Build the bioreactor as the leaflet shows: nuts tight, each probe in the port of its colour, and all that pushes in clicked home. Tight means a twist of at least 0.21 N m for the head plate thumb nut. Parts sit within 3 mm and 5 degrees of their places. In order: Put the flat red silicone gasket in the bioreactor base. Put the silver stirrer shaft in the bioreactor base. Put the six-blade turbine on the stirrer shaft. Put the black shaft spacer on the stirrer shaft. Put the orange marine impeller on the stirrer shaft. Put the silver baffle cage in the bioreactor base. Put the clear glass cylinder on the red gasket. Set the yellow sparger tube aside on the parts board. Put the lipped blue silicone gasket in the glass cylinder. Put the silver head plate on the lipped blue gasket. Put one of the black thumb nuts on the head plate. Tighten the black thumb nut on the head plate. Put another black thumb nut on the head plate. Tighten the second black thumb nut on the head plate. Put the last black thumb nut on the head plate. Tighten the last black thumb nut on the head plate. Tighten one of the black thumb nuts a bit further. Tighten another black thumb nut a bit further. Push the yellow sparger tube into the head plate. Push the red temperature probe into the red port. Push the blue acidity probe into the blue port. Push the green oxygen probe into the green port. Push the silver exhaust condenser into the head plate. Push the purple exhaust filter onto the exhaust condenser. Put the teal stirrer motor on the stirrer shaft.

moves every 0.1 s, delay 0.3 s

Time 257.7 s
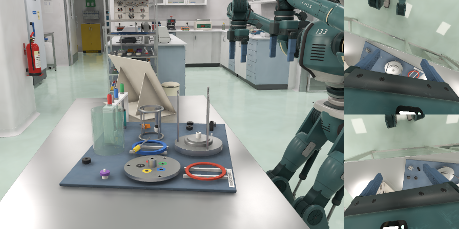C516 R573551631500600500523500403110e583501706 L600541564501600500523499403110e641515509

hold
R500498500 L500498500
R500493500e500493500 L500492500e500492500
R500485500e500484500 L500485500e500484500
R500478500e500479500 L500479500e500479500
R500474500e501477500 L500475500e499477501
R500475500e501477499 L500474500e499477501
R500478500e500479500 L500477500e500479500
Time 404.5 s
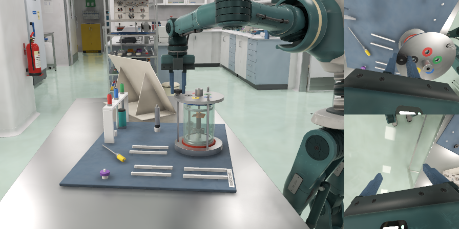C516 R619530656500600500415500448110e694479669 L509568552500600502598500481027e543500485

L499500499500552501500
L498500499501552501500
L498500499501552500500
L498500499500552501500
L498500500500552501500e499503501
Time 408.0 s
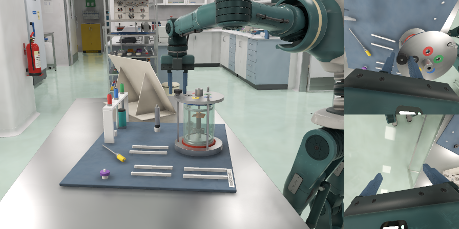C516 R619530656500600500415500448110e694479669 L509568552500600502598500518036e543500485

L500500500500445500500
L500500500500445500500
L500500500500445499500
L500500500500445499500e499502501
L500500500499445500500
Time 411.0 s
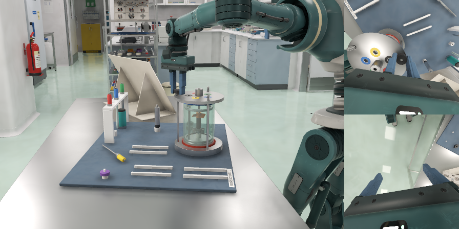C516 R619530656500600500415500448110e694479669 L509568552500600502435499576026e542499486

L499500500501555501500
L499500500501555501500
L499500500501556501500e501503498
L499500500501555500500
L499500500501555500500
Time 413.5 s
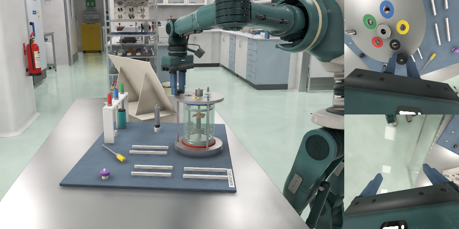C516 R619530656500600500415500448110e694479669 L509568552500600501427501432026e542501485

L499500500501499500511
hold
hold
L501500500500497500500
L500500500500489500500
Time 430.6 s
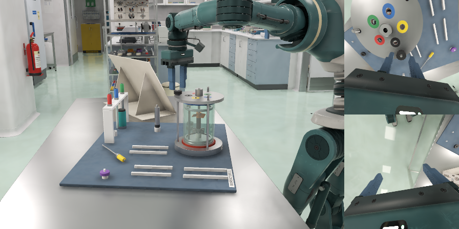C516 R619530656500600500415500448110e694479669 L509559552499600502436501424041e543500485

L506504522500471499500
L507510529500465500500
L508514535500461500500
L509517539500460500500
L510519540500459500500
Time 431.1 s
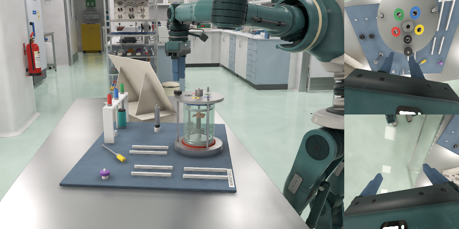C516 R619530656500600500415500448110e694479669 L511558562500600502481502402041e538503491

L510520540500459500500
L510519539500459500500
L509520538500459500500
L509522536500459500500e489517532
L508524532501459500500
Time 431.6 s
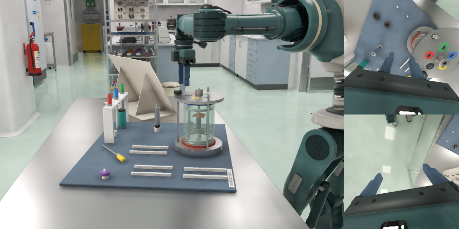C516 R619530656500600500415500448110e694479669 L516567581500600502546501411041e527514508

L507526528501460500500
L506531522500459500500
L504535516500459500500
L503538510500459500500
L502541506500461500500
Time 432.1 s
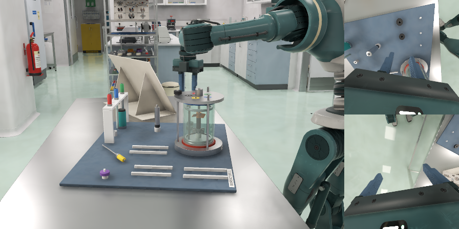C516 R619530656500600500415500448110e694479669 L520580598501600502594500467041e523523524

L501544503500466500500
L500544501501474501500
L500534500501485501500
L500521500
L500509500500499500500
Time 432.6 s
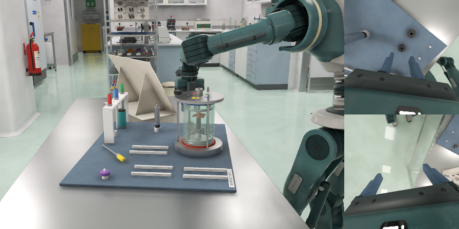C516 R619530656500600500415500448110e694479669 L521604602501600502592498538041e524532529

hold
hold
hold
L500500500
hold
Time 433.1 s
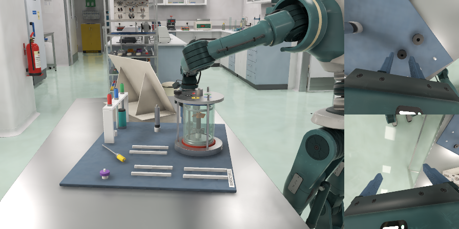C516 R619530656500600500415500448110e694479669 L521610602501600502590499543041e525534530

hold
L501507500
L502514499500501500500
L502517499
L501514500
L500509500
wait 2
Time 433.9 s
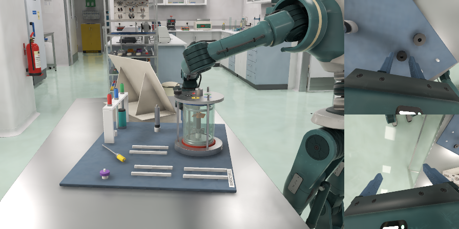C516 R619530656500600500415500448110e694479669 L522616602501600502591498542041e525537531

hold
L500499501500500500460
hold
L500500500
hold
hold
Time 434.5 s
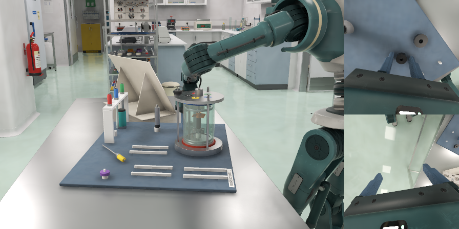C516 R619530656500600500415500448110e694479669 L522617602501600502591499542032e526537531

hold
L500496500500499500500
L500487500500496500500e497492498
L500476500500490500500e496487496
L500466499500483500500
L500460500500477500500
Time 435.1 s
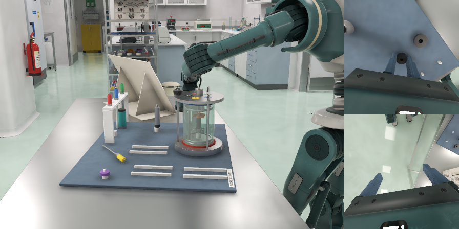C516 R619530656500600500415500448110e694479669 L522616602501600502590498543026e525536530

L499457500500474500500
L500456500499473499500
L500456500499473499500
L501458498500472500500
L502461494500472500500
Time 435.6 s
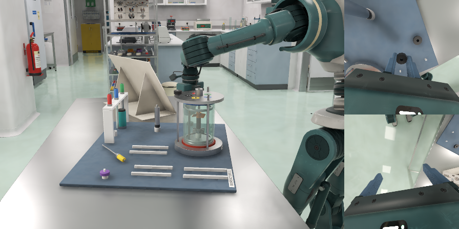C516 R619530656500600500415500448110e694479669 L522596602500600503568498573026e523528527

L504465489500473499500
L506468485500473499500
L508473479499473500500
L510477474499472500500
L512481469500472499500
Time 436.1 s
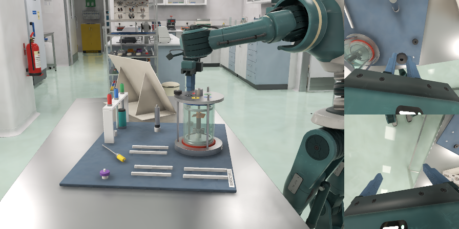C516 R619530656500600500415500448110e694479669 L523575598500600503523497597026e523522521

L514484465500473499500
L516485463499473499500
L516486462499473499500
L514489464500474500500
L513494469500477500500
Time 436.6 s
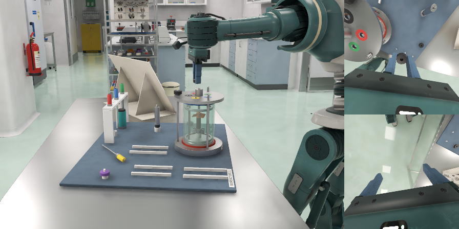C516 R619530656500600500415500448110e694479669 L530564582500600502473498596026e528511505

L510502477500483499500
L505510486500491499500e511494486
L502511493499496500500e504499494
hold
L500501500500500500500
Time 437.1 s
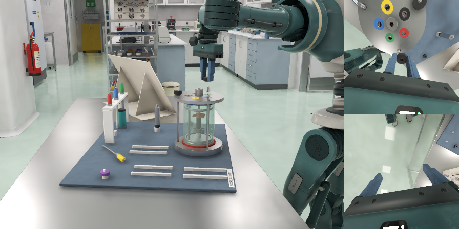C516 R619530656500600500415500448110e694479669 L536561566500600502438499578026e538501490

hold
hold
hold
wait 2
L501501500
L501503501
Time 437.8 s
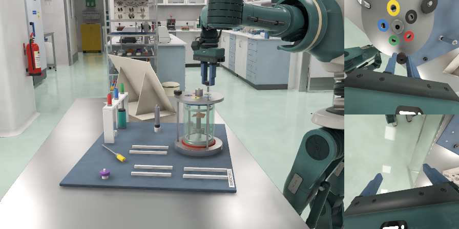C516 R619530656500600500415500448110e694479669 L537563566500600502436499577026e538501490

L501504501499500499500
L500505501
L500505500
L500505500
L500505500
L500505500
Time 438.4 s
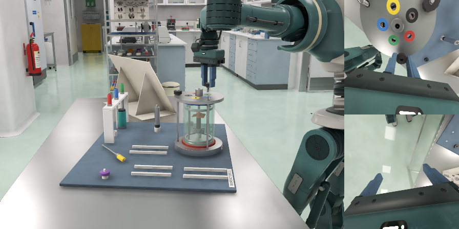C516 R619530656500600500415500448110e694479669 L537565566501600501436500577026e537502491

L500505500
L500505500
L500500500
hold
hold
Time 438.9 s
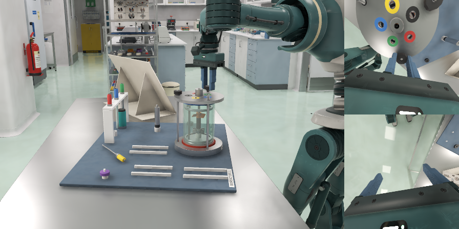C516 R619530656500600500415500448110e694479669 L537568566501600501436500577026e537502491

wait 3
L500500500500501500500
L500500500500508500500
L500500500500518500500
L500500500500533500500
L500500500500547500500
L500500500501553500500
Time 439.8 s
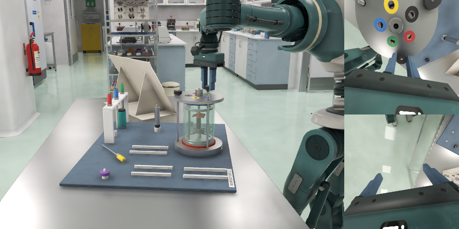C516 R619530656500600500415500448110e694479669 L537568566501600501443500582026e537502491

L500500500501554500500
L500500500501554500500
L500500500501554500500
L500500500501554500500e501503499
L500500500501554499500
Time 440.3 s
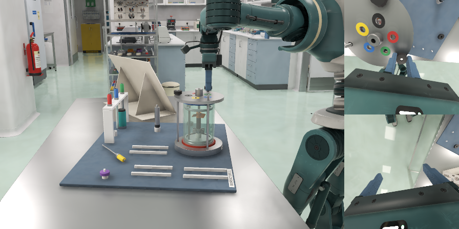C516 R619530656500600500415500448110e694479669 L537568566501600501526499596026e537501492

L500500500501554499500
L500500500501554500500
L500500500501554500500
L500500500500555500500
L501500500500555500500
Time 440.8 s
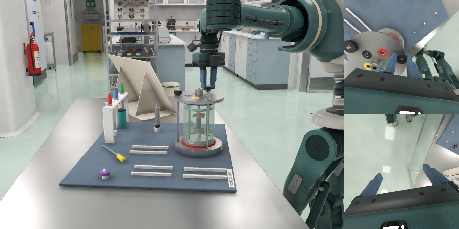C516 R619530656500600500415500448110e694479669 L537568566501600501598499520026e537502491

L501500500500554500500
L501500500500554500500
L501500500501554500500
L501500500501554499500e500505500
L501500500500554499500
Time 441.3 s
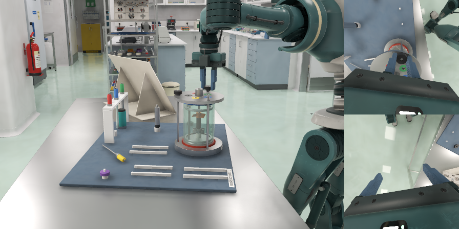C516 R619530656500600500415500448110e694479669 L537568566500600501570500428026e537501491

L501500500500555500500
L501500500501555500500
L501500500501554500500
L501500500501554500500
L501500500501554499500
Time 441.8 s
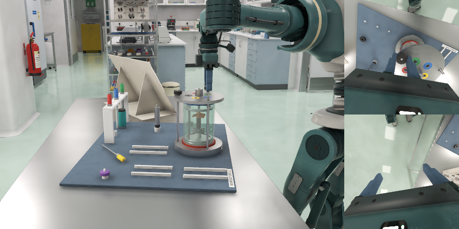C516 R619530656500600500415500448110e694479669 L537568566501600501487501401026e537502491

L501500500500552499500
L501500500500540499500
L501500500500526499500
L501500500500513499500
hold
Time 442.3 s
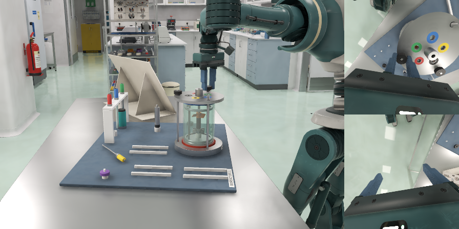C516 R619530656500600500415500448110e694479669 L537568566500600501409501459026e537502491

hold
L501500500500501500515
L501500500500501500511
L500500500
hold
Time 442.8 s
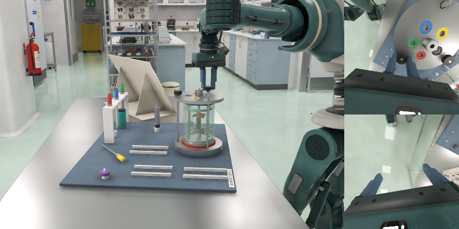C516 R619530656500600500415500448110e694479669 L537568566500600501404500470028e537502492

L500500500500498499500
L500500500500491500500
L500500500500482500500
L500500500500467500500
L499500500500453500500
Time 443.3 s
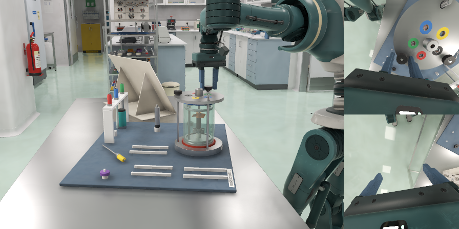C516 R619530656500600500415500448110e694479669 L537568566501600501405501468037e537502492

L500500500499446500500e499503501
L500500500499445500500
L500500500500445500500
L500500500500445500500
L500500500500445500500
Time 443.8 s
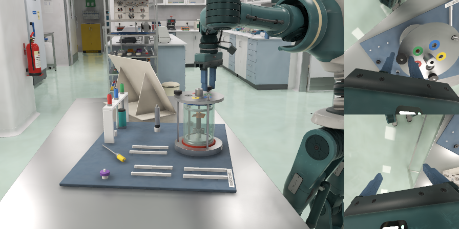C516 R619530656500600500415500448110e694479669 L537568566501600501461501408037e537502492

L500500500499445500500
L500500500499445500500
L500500500500445501500e500504500
L500500500500445501500
L500500500500446500500
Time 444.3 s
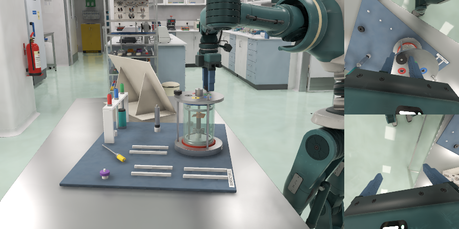C516 R619530656500600500415500448110e694479669 L537568566501600501550500413037e537501492

L500500500500446500500
L500499500500445500500
L500500500500445500500
L500500500499445500500
L500500500499445500500
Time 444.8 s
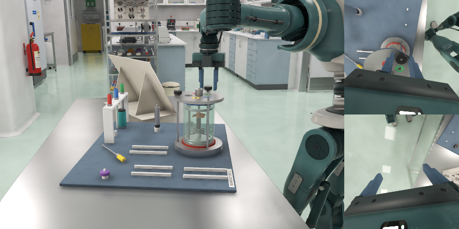C516 R619530656500600500415500448110e694479669 L537568566500600501600500496037e537502491

L500500500500445500500
L500500500500445500500
L500500500499445500500
L500500500499445500500e499503501
L500500500500445500500
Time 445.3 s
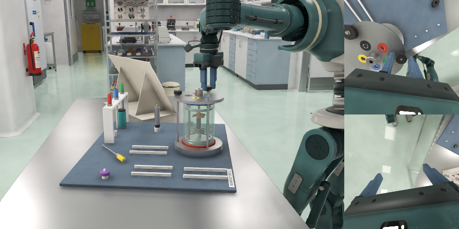C516 R619530656500600500415500448110e694479669 L537568566501600501556498583037e537501491

L500500500500445500500
L500500500499445500500
L500500500499445500500
L500500500499448500500
L500500500500460500500
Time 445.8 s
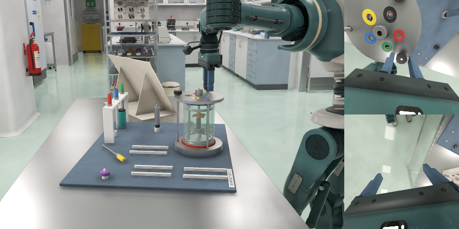C516 R619530656500600500415500448110e694479669 L537568566501600501459499591037e537501491

L500500500500474500500
L500500500500487500500
hold
hold
L500500500500500500463
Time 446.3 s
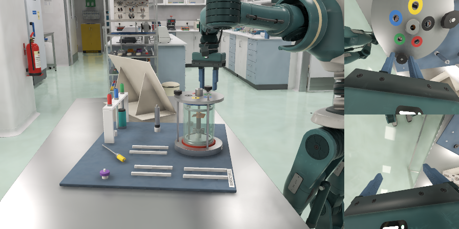C516 R619530656500600500415500448110e694479669 L537568566501600501409500541037e537501492

hold
hold
hold
L500500500500502500500
L500500500500508500500
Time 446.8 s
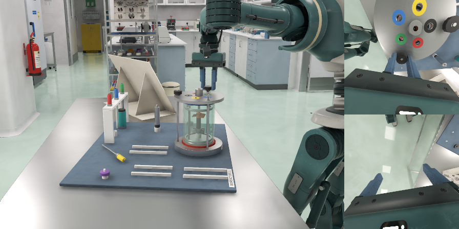C516 R619530656500600500415500448110e694479669 L537568566501600501408500539027e537501492

L500501500500518500500e500503499
L500501500500534500500
L500501500500547500500
L500501500501553500500
L500501500501555500500
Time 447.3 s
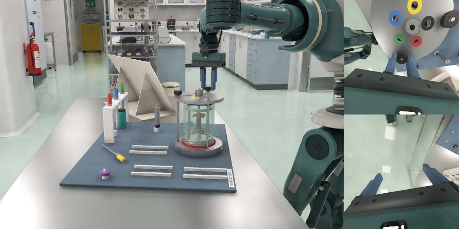C516 R619530656500600500415500448110e694479669 L537568566501600501423500563027e537502492

L500501500500555500500
L500501500501555500500
L500501500501555500500e501502498
L500500500501555500500
L500500500501555500500
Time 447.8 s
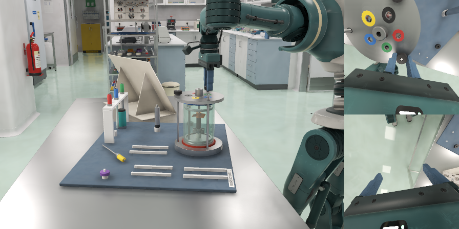C516 R619530656500600500415500448110e694479669 L537568566501600501511499599027e537501492

L500500500500555500500
L500500500500555499500
L500500500501555499500
L500500501501555499500
L500500501501555499500
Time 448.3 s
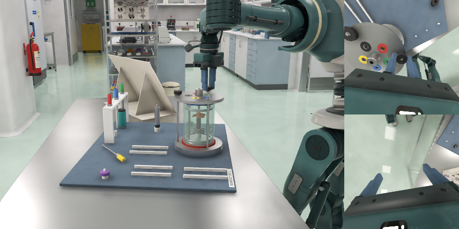C516 R619530656500600500415500448110e694479669 L537568566500600501586499551027e537502492

L501500501500555500500e499503500
L501500500500555500500
L501500500500555499500
L501500500501555499500
L501500500501555499500
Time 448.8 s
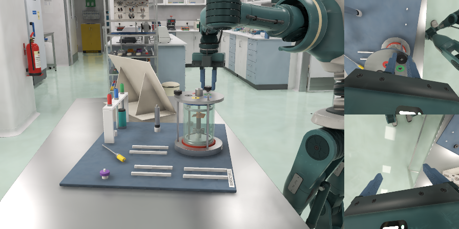C516 R619530656500600500415500448110e694479669 L537568566500600501589500455027e537502492

L501500500500555499500
L501500500500555500500e499505501
L501500500500555500500
L501500500500555499500
L501500500500555499500
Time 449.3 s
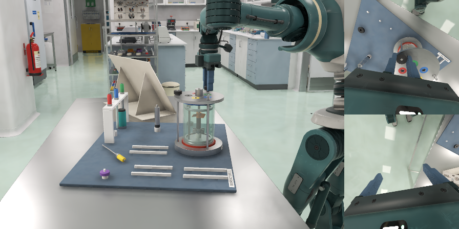C516 R619530656500600500415500448110e694479669 L537568566500600501508501400026e537502491

L501500500500555499500
L501500500501553499500
L501500500501541499500
L501500500500527500500
L501500500500513500500
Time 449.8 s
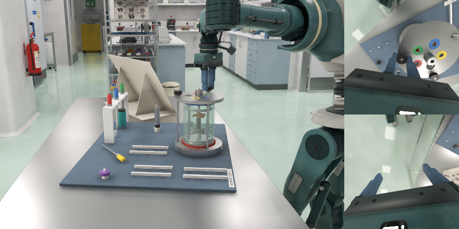C516 R619530656500600500415500448110e694479669 L537568566500600501420501440026e537502492

hold
hold
L501500500500500499514
L501500500500500499510
hold
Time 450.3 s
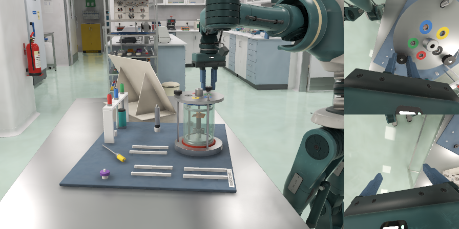C516 R619530656500600500415500448110e694479669 L537568566500600501404501471026e537502492

hold
L499500500500498501500
L499500500500492501500
L500500500500482500500
L500500500500466500500
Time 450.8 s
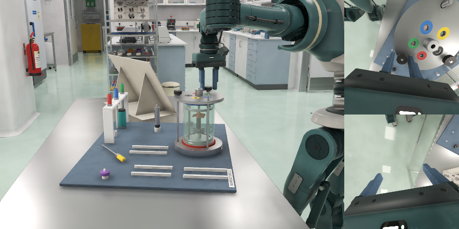C516 R619530656500600500415500448110e694479669 L537568566500600501405501468036e537502492

L500500500500453500500
L500500500500447500500
L500500500500445500500e501503498
L500500500499445500500
L500500500499445500500
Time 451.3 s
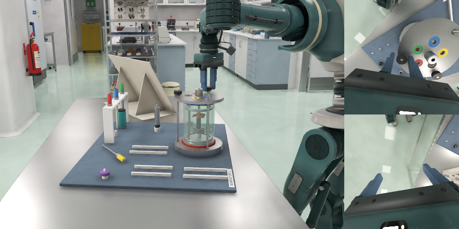C516 R619530656500600500415500448110e694479669 L537568566501600501443501418036e537501492

L500500500500445500500
L500500500500445500500
L500500500500445500500
L500500500500445500500
L500500500500445500500
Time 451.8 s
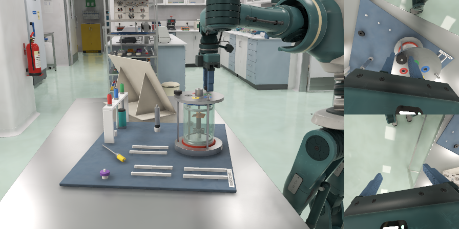C516 R619530656500600500415500448110e694479669 L537568566501600501550500413036e537502492

L500500500499445500500
L500500500499445500500e499503500
L500500500500445500500
L500500500500446501500
L500500500499445500500
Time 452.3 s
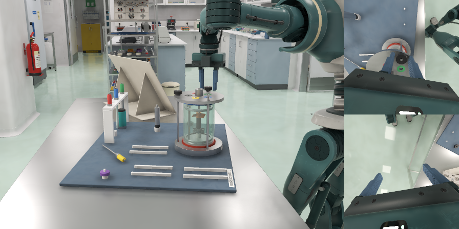C516 R619530656500600500415500448110e694479669 L537568566501600501599499487036e537502492

L500500500499445500500
L500500500500445500500
L500500500500445500500
L500500500499445500500
L500500500499445500500e499504500
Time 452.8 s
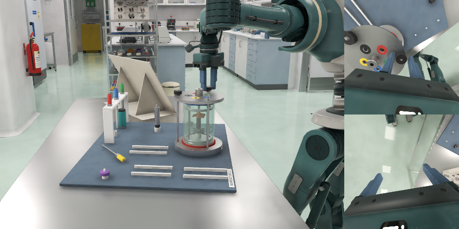C516 R619530656500600500415500448110e694479669 L537568566501600501564499577036e537501491

L500500500500445500500
L500500500500445501500
L500500499499445500500
L500500500499446500500
L500500500500448500500
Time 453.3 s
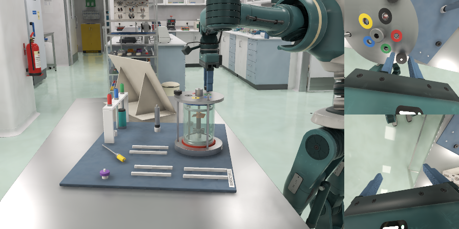C516 R619530656500600500415500448110e694479669 L537568566500600501468499595036e537502491

L500500500500459500500
L500500500500473500500
L500500501500487500500
hold
hold
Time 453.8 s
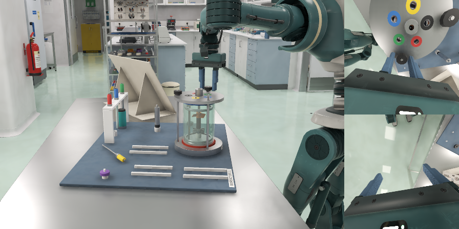C516 R619530656500600500415500448110e694479669 L537568566500600501408500540036e537501491

hold
L500500500500500500464
hold
hold
hold
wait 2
